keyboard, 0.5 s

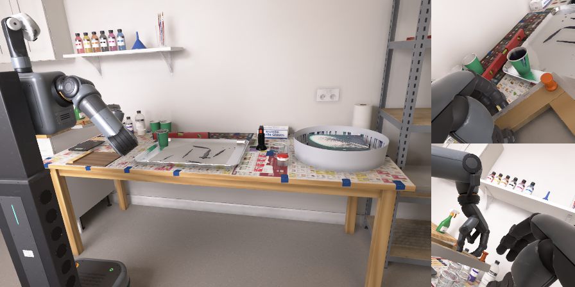R -613 308 1513, -34 64 69, -14 -76 63, 39, tips 17 19 123, 26 74 124, 6 75 124, -15 75 121. L -724 350 1673, 12 98 -14, -70 -2 -71, 26, tips 15 -31 123, 26 -74 124, 6 -74 124, -14 -43 56. Base. Camera 603, -2 31 95, 100 6 0

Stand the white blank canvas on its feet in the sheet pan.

R> a53 r25 s20 i17 q9 j4 middle 0 -1 0 L> d12 r41 s12 k3 e10 l4 x14
